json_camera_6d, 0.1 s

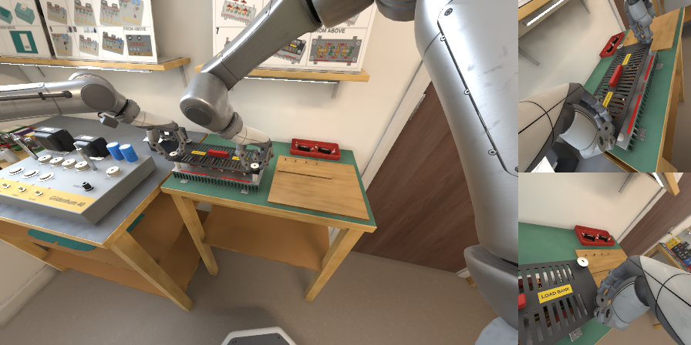R -15 -22 518, 0 76 65, 92 -26 31, 22, tips 16 33 134, 26 72 136, 7 71 136, -11 45 61. L -284 -64 567, -1 76 65, -80 39 -46, 22, tips 16 -32 134, 26 -70 136, 6 -70 135, -11 -47 60. Base. Head -5 41. Camera 421, 0 -76 -65
{"right": {"position": [-0.015, -0.022, 0.518], "rotation": [-0.402, -0.599, 0.693, 0.915, -0.261, 0.306], "gripper": 0.022, "thumb": [0.016, 0.033, 0.134], "index": [0.026, 0.072, 0.136], "middle": [0.007, 0.071, 0.136], "ring": [-0.011, 0.045, 0.061]}, "left": {"position": [-0.284, -0.064, 0.567], "rotation": [0.600, 0.526, -0.603, -0.800, 0.385, -0.460], "gripper": 0.022, "thumb": [0.016, -0.032, 0.134], "index": [0.026, -0.070, 0.136], "middle": [0.006, -0.070, 0.135], "ring": [-0.011, -0.047, 0.060]}, "base": [0.000, 0.000, 0.000], "head": [-0.082, 0.708]}

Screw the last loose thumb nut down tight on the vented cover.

{"right": {"position": [-0.015, -0.023, 0.518], "rotation": [-0.804, -0.393, 0.446, 0.594, -0.519, 0.614], "gripper": 0.027, "thumb": [0.016, 0.030, 0.134], "index": [0.026, 0.073, 0.136], "middle": [0.007, 0.074, 0.136], "ring": [-0.011, 0.046, 0.060]}, "left": {"position": [-0.283, -0.063, 0.566], "rotation": [0.856, 0.341, -0.388, -0.516, 0.554, -0.653], "gripper": 0.027, "thumb": [0.016, -0.029, 0.134], "index": [0.025, -0.072, 0.136], "middle": [0.006, -0.073, 0.135], "ring": [-0.011, -0.046, 0.060]}, "base": [0.000, 0.000, 0.000], "head": [-0.082, 0.708]}
